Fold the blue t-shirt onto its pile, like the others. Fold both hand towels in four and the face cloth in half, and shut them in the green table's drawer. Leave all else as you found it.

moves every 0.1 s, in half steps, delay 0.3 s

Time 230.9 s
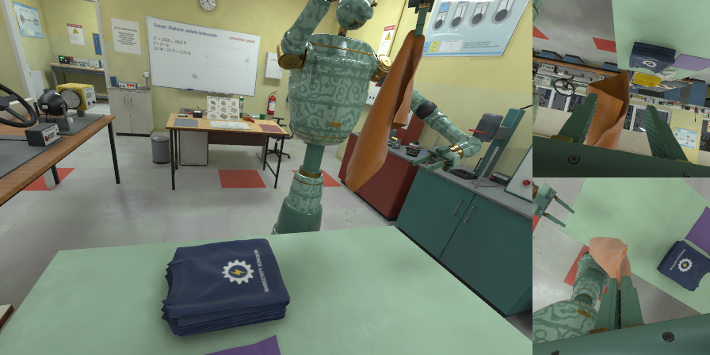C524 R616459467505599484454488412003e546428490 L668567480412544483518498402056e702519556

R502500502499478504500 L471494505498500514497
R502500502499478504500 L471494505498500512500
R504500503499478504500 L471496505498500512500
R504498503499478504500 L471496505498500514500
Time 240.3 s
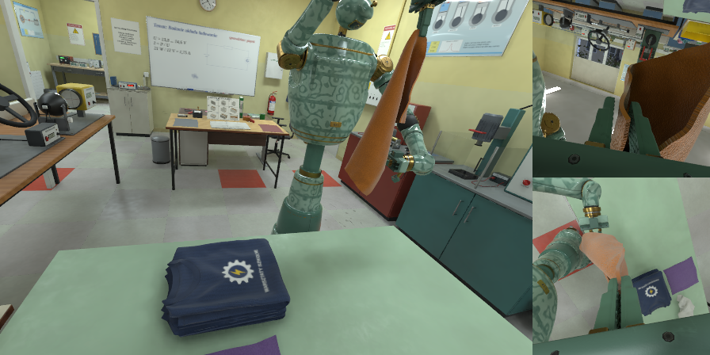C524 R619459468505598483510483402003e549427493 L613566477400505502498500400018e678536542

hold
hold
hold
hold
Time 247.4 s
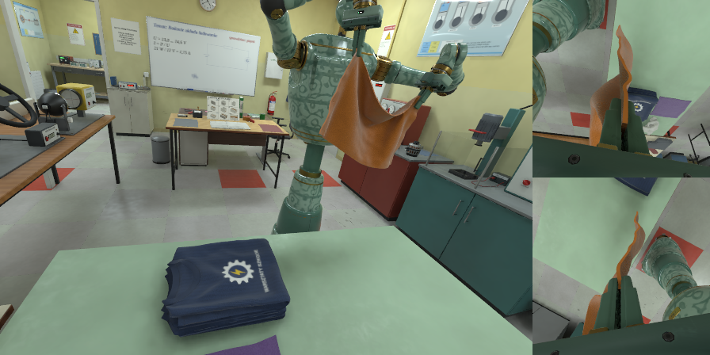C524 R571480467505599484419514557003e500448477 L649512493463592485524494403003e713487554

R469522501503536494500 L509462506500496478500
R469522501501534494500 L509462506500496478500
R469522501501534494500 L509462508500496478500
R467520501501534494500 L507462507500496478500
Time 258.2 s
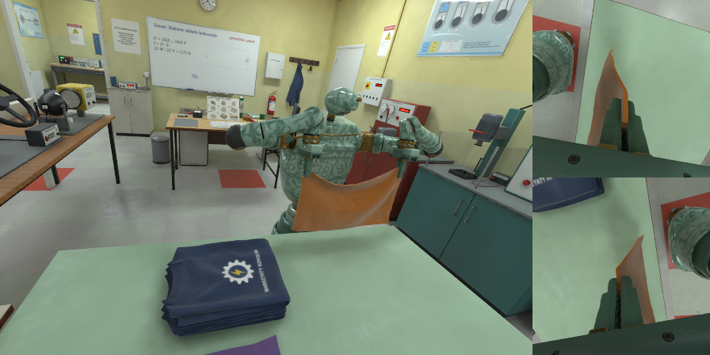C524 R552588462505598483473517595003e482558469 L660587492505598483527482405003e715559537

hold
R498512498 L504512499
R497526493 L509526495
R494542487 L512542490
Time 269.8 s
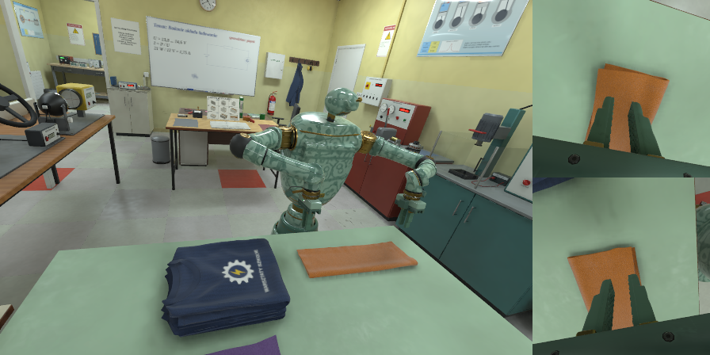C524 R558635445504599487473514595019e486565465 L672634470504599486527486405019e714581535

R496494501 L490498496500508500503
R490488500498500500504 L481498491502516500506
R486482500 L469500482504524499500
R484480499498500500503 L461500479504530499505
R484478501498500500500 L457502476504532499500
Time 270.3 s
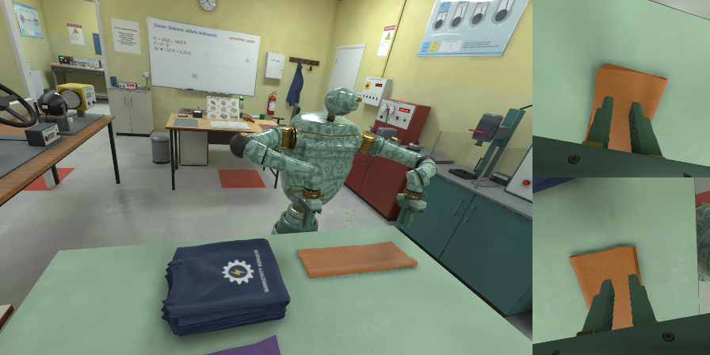C524 R558634445504599487473514595019e486564465 L671634469504599487526486404022e714580534

R482476501496500499503 L457502476504532499504
R482476501 L457502476506534499500
R482478501498500500500 L457502478506534499504
R484480499498500500500 L457502478504534501500
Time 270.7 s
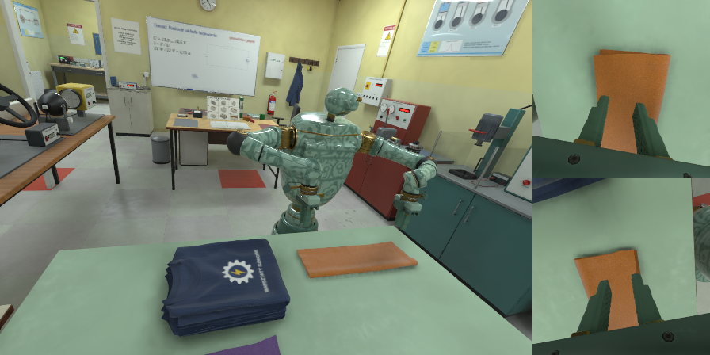C524 R555630445504599485473515595026e483563467 L664634465502599489506489401030e710580526

R484480499496500499505e485486514 L459504481504532501505
R482480501 L461504481504532499500
R482480501498500500503 L461504481504534499504
R482482501498500500500 L461504481504534499500
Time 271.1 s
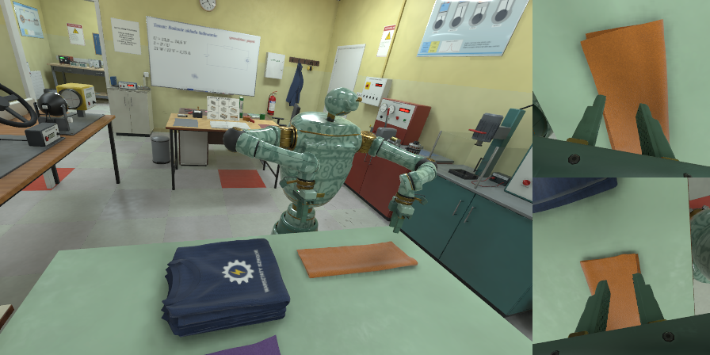C524 R551626445505598483473517595029e479561470 L655635460500600493481494402038e704579517

R484484501498500500503 L461506481504532501504
R484482501496500499500 L460506483504532501500
R484484501496500499503 L460506483504534499504
R482484501494500499500 L458508483502534498500
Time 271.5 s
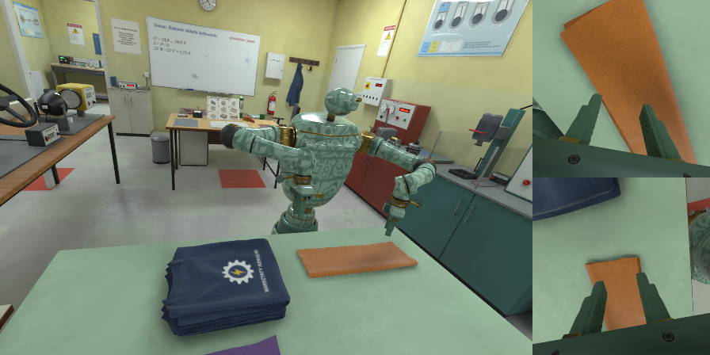C524 R547622445505598481473519594037e475559474 L647636456500600497457498410047e697579509

R480484501494500499500 L455512480500534500504
R478484500494500499500 L453514480498534502500
R478484500494500499505 L453516480498532502504
R478484500494500499500 L452520482500532500500
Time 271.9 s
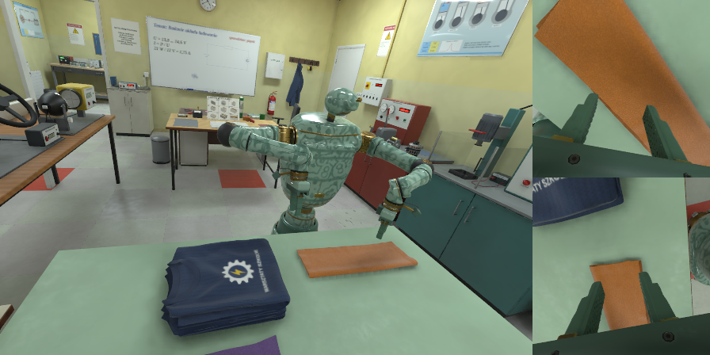C524 R544618445506597478474522594043e472559477 L638638452500600500437501423055e689578502

R480484501494500497503 L454522482500534500504
R482486501494500497500 L458524485500534500500
R484488501494500499503 L464526486498534500504
R486490500494500499500 L471530489498534500500
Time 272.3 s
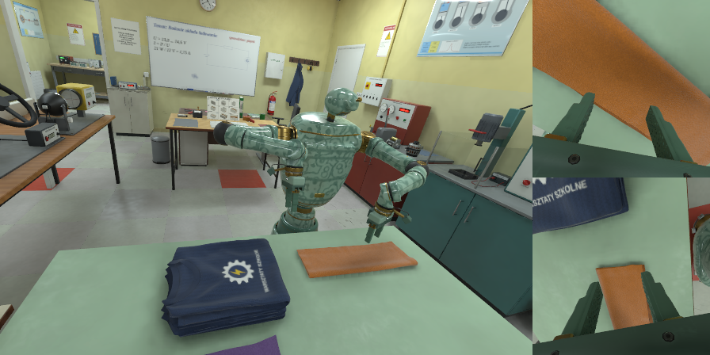C524 R539615444507596474474527593048e467560482 L628641447500600500420500440063e680579497

R490492500494500499500 L477532490498532502500
R494494501494500499500 L487538496500526500500
L494546499500520500500
R500498500498500500500 L498556500
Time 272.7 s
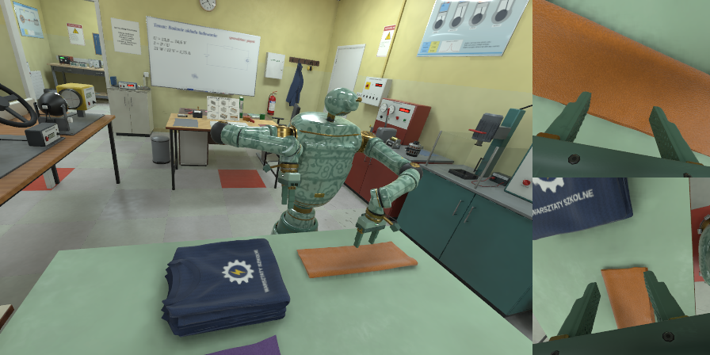C524 R535613444509595470474531591054e463561486 L620647444500600500407500463071e672581493

L500562500
L500554500
L500538502
L500520502
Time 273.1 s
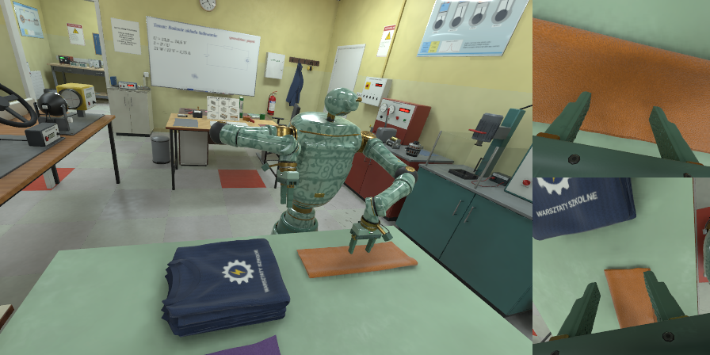C524 R535612444509594467474534590054e462561488 L618657443500600500403500477071e668586493

hold
hold
hold
R500500500
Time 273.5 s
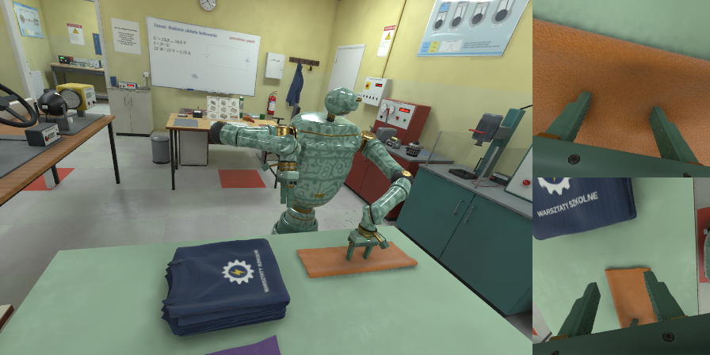C524 R535612444509594467474534590054e462561488 L618665443500600500403500476071e666591494

hold
L500510502500500500492
hold
L500510502502500500490
hold
L502510502500500500509
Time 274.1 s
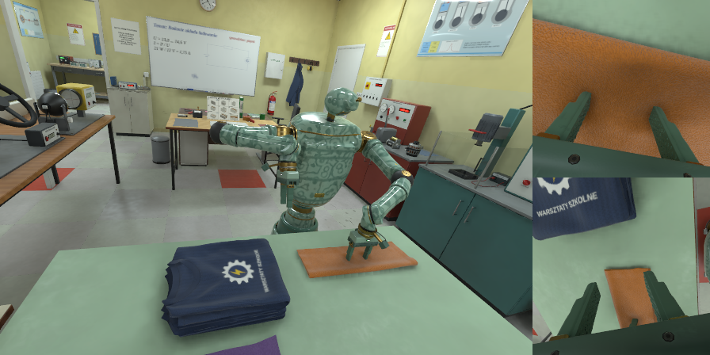C524 R535612444509594467474534590054e462561488 L618665443500600499403500477066e667591494

hold
hold
hold
L502510502502500500490
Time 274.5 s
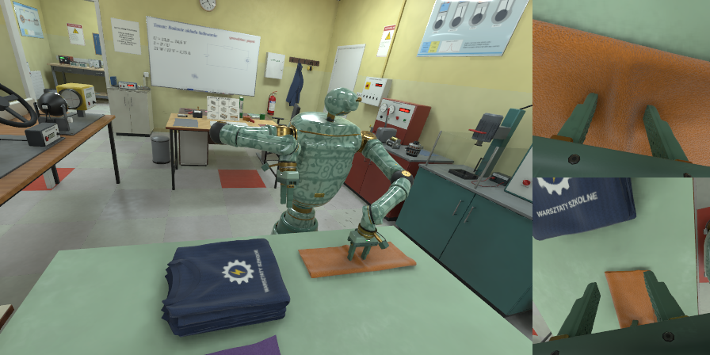C524 R535612444509594467474534590054e462561488 L618665443500600499403500477064e666591494

L502510502502500500490
L502510502500500500490
L502510502500500500503
L502510502502500500494
L502508502502500500490
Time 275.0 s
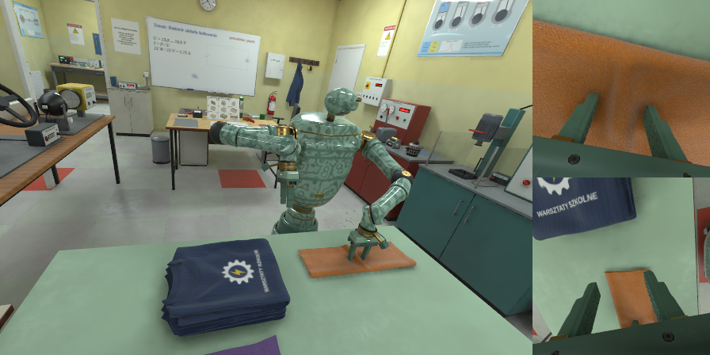C524 R535612444509594467474534590054e462561488 L618665443500600499403500477055e666591494

hold
L500510502500500500503
L500508502500500500494
hold
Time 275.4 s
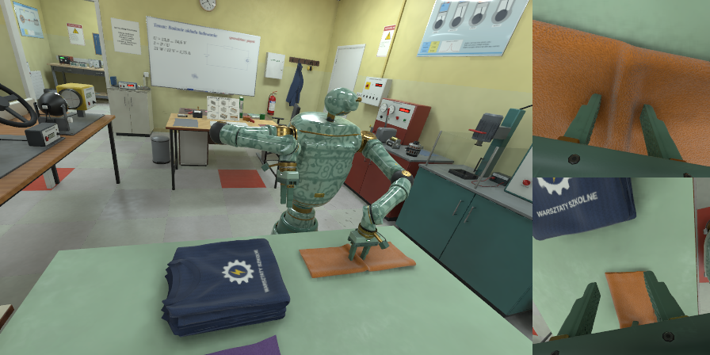C524 R535612444509594467474534590054e462561488 L618665443500600500403500477048e667591494

hold
L502508502
L502508502500498500491
hold
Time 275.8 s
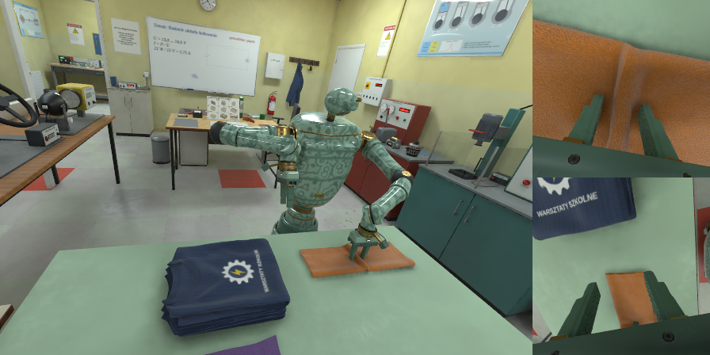C524 R535612444509594467474534590054e462561488 L618665443500600499403500477043e667591494

hold
L502508502502500498500
L502508502502500498493
hold
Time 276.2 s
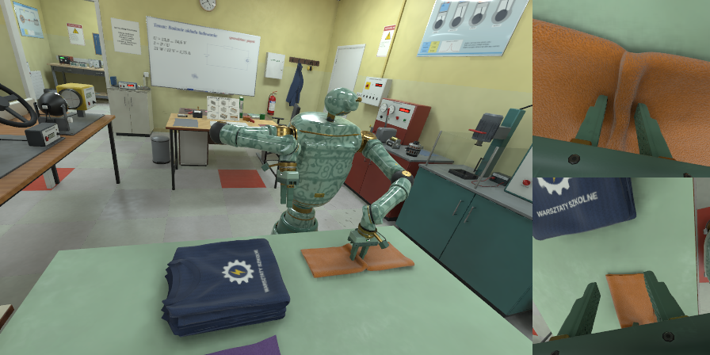C524 R535612444509594467474534590054e462561488 L618665443500600499403499477034e667591494

hold
hold
L500508502500500500492
hold
L502508502
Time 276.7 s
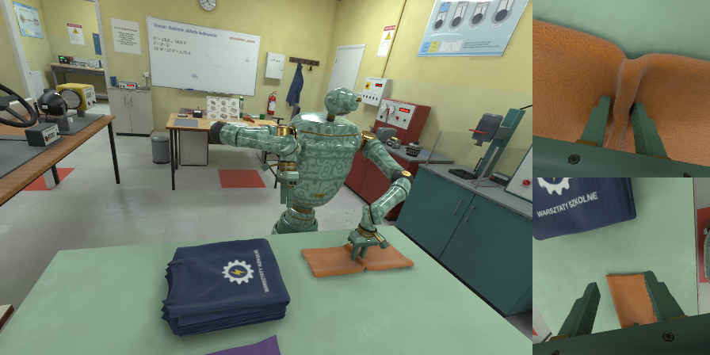C524 R535612444509594467474534590054e462561488 L618665443500600500403500477028e666591494

hold
L502508502502500500492
hold
L500508502500500500493
L502508502500500500493
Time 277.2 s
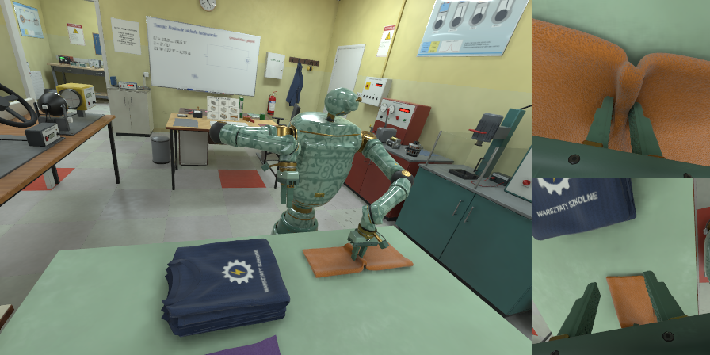C524 R535612444509594467474534590054e462561488 L618665443500600499403500477021e666591494

hold
hold
L500506502502500500494
hold
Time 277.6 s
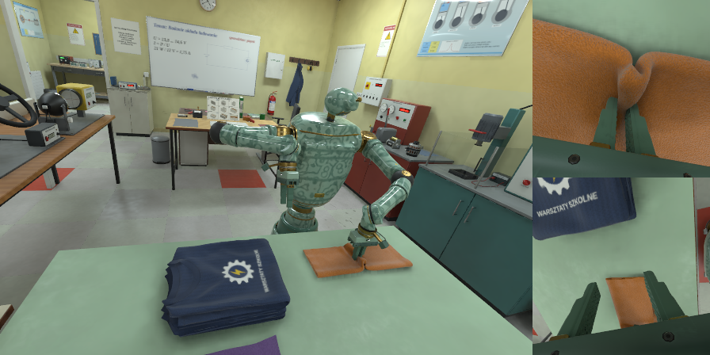C524 R535612444509594467474534590054e462561488 L618665443500600499403500477011e667591494

L500508502500498500495
L502508502500498500495
hold
hold
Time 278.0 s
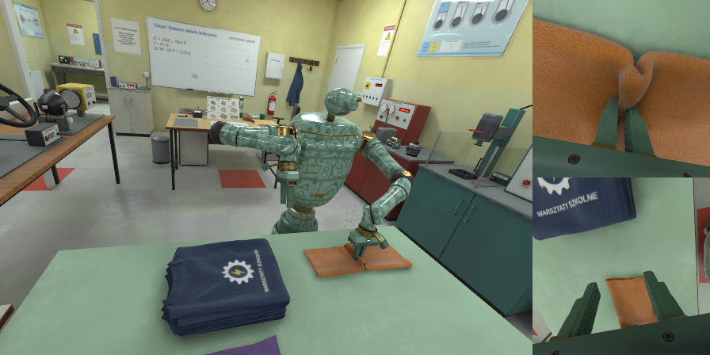C524 R535612444509594467474534590054e462561488 L618665443500600500403500477009e666591494

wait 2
L500492502
L502476502
L502456500
L502438502500500500500
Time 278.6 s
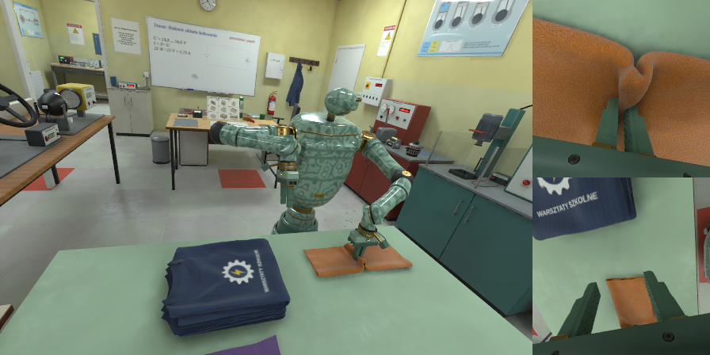C524 R535612444509594467474534590054e462561488 L618664443500600500403500477009e667591494

L501430504
L501430504
L502432502
L504432503
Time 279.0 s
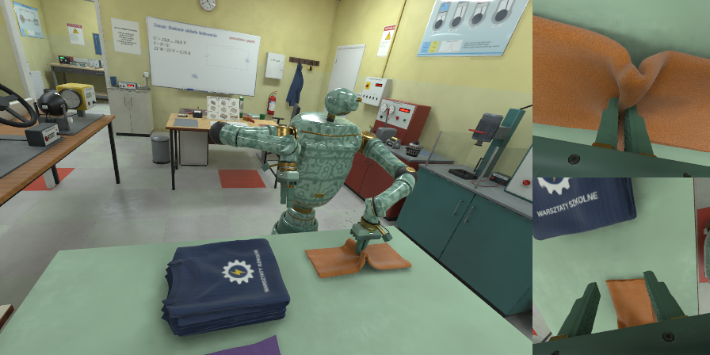C524 R535612444509594467474534590054e462561488 L619654443500600499403500477009e669586493

L503432505500498500500
L503432507
L505430507500496500500
L509428508502492500500
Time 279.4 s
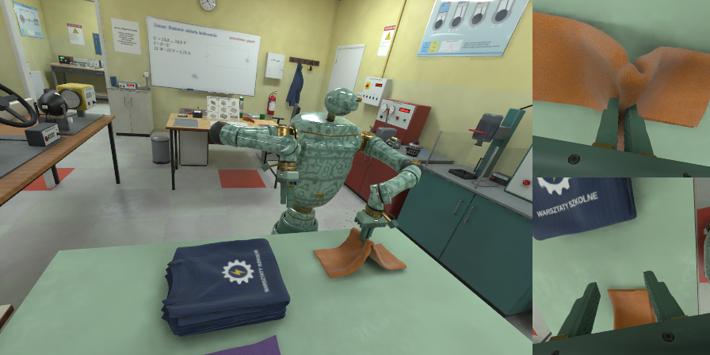C524 R535612444509594467474534590054e462561488 L619640444500600499403500477009e672577493

L511428508502492500500
L513430508500492500500
L515430509500492500500
L517432509500492500500
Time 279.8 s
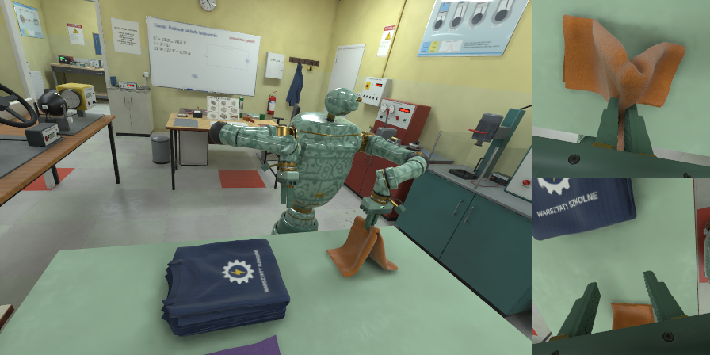C524 R535612444509594467474534590054e462561488 L621625445500600500404500473009e674568493

L518436513502492500500
L520438514500492498500
L520442514498490500500
L522448516498486500500
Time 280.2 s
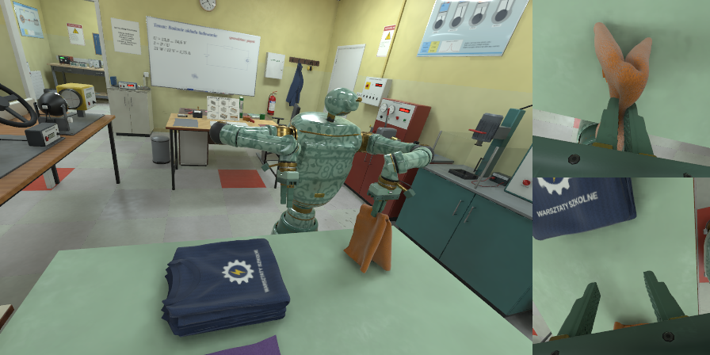C524 R535612444509594467474534590054e462561488 L624611447500600499405499468008e677559496

L527452519496480499500
L533454522494478499500
L538456527492476499500
L542458529492474499500e539486533
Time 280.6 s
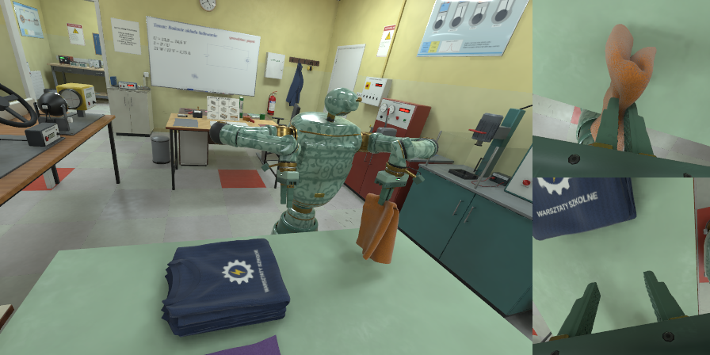C524 R535612444509594467474534590054e462561488 L628599450500600498408499460008e681552499

L545460534494474499500e541488535
L548462537494476499500e544488542
L552464539494476501500
L554468542494476501500
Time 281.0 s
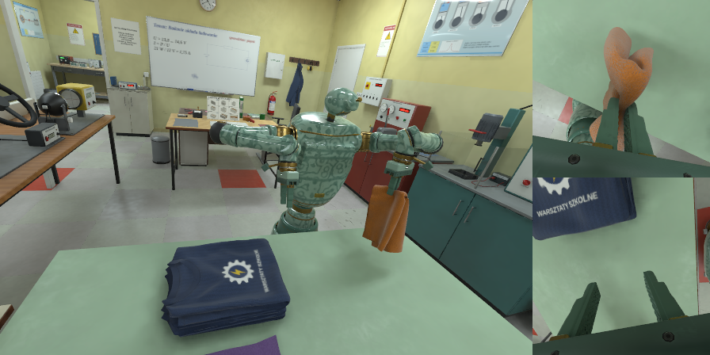C524 R535612444509594467474534590054e462561488 L636590456501600492417497445008e689548506

L545476536494480499500
L534484526496486499500
L518492513
L505496505500496500500
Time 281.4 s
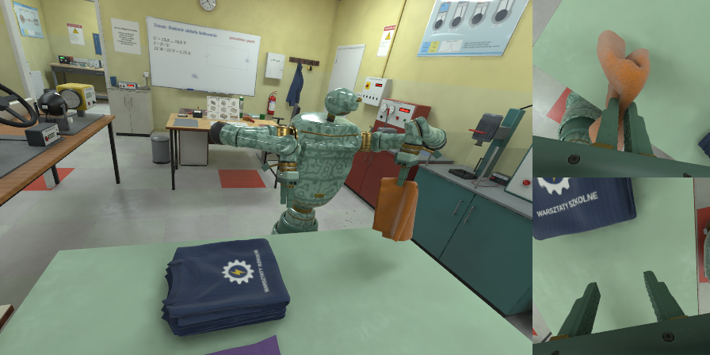C524 R535612444509594467474534590054e462561488 L647583464503599487427493432008e698546515

hold
hold
hold
hold
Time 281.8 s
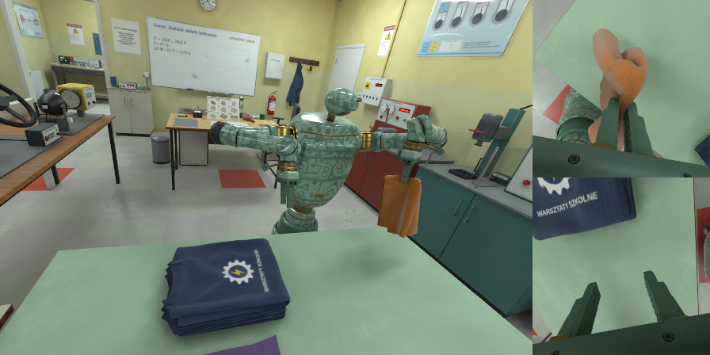C524 R535612444509594467474534590054e462561488 L651582466503599486430493429008e702545520

hold
hold
hold
L500498502500498500500
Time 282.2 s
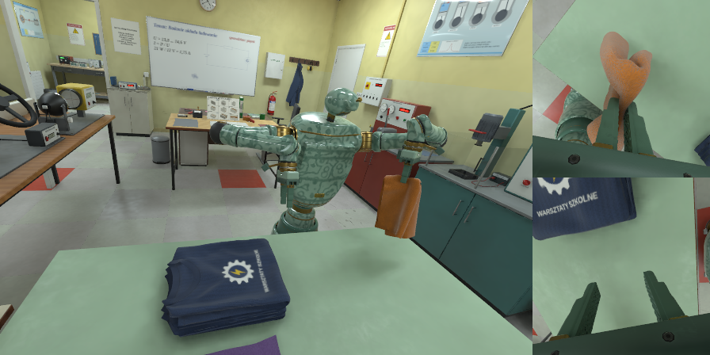C524 R535612444509594467474534590054e462561488 L651582466503599486430493429008e702545520

hold
hold
hold
hold
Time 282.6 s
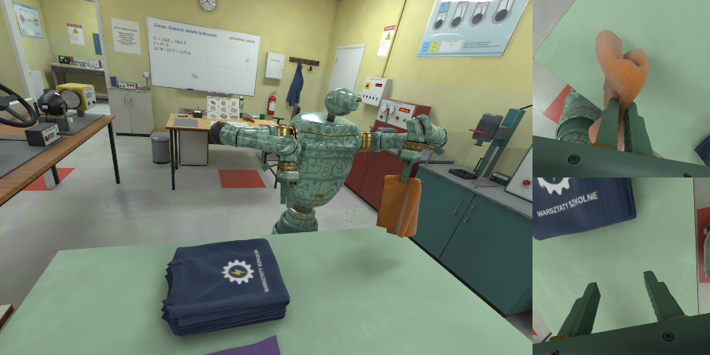C524 R535612444509594467474534590054e462561488 L650582466504599486430493429008e702545520

hold
hold
B499499500
B498497500
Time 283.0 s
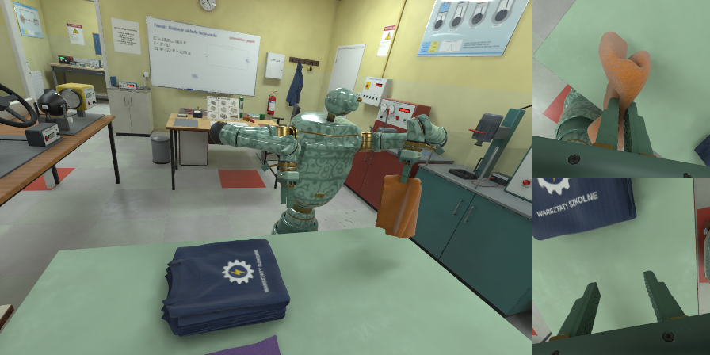C524 R535612444509594467474534590054e462561488 L650582466504599486430493429008e702545520

B497494500
B496491500
B494488500
B492485500
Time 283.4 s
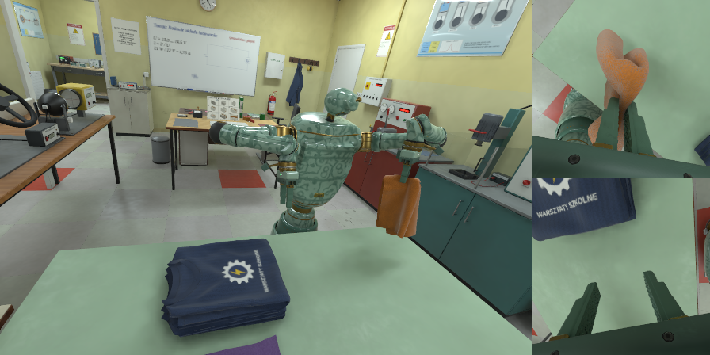C524 R534612445509594467474534590054e462561488 L650582467503599486430493429008e701545520

L500498502 B491482500
B489479500
B488477500
B487474500
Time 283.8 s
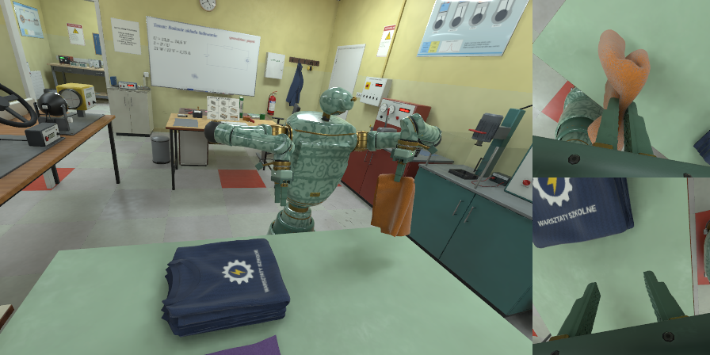C524 R528612446509594467474534590054e456561489 L644582468503599487430493429008e696545521

B485471500
B483469500
B483467500
B482464500
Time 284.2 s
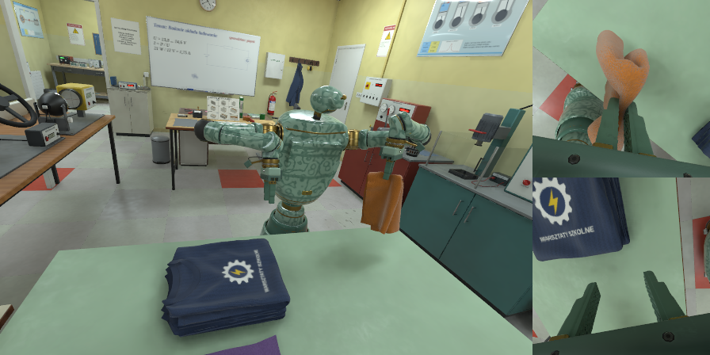C524 R517612448509594467474534590054e446561491 L633582470503599486430493429008e685545523

B481462500
B479460500
B478459500
B478457501
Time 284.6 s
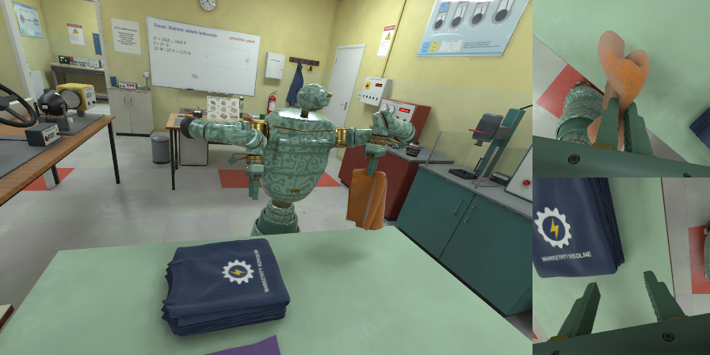C524 R501612451509594467474534590054e430561494 L616582473503599487430493429008e670545526

B477456501
B476455500
B476453500
B476452500
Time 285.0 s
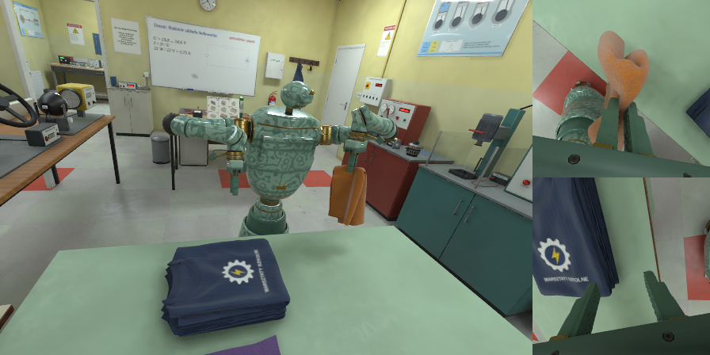C524 R481612455509594467474534590054e411561498 L597582477504599486430493429008e651545530

B475452500
B475451500
B475451500
B474451500
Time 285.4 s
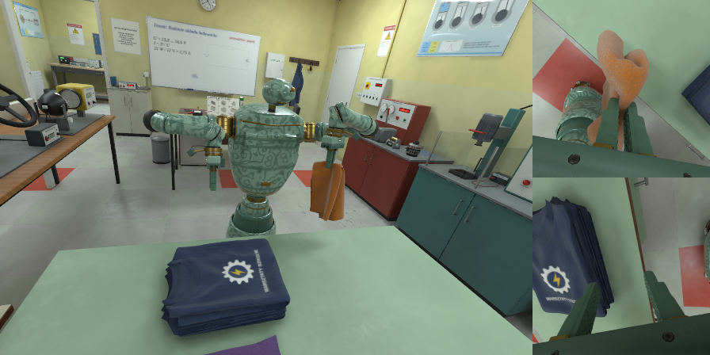C524 R459612459509594467474534590054e389561502 L575582481504599486430493429008e629545534

B474450500
B475450500
B475451500
B475452500
